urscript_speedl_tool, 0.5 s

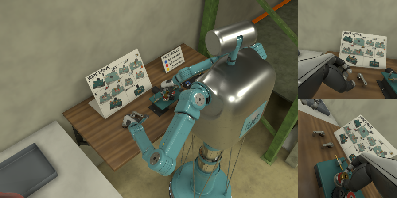R 109 1350 1293, 0 100 0, -95 0 33, 8, tips 12 31 124, 17 63 125, 7 45 63. L -77 1304 1056, 34 67 66, 89 0 -46, 22, tips 15 -29 125, 24 -66 126, 6 -65 126. Base. Camera 1461, 0 73 68, 100 0 0

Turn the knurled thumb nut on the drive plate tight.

speedl(in_tool([0.002, 0.000, 0.001, 0.00, 0.00, 0.11]), a=5) # right
rq_move(255) # right
set_thumb([0.002, 0.000, 0.000]) # right
set_index([0.000, 0.000, 0.000]) # right
set_middle([0.000, 0.000, 0.000]) # right
speedl(in_tool([0.000, 0.000, 0.000, 0.00, 0.00, 0.00]), a=5) # left
rq_move(196) # left
set_thumb([0.000, 0.000, 0.000]) # left
set_index([0.000, 0.000, 0.000]) # left
set_middle([0.000, 0.000, 0.000]) # left
set_base([0.000, 0.000, 0.000])
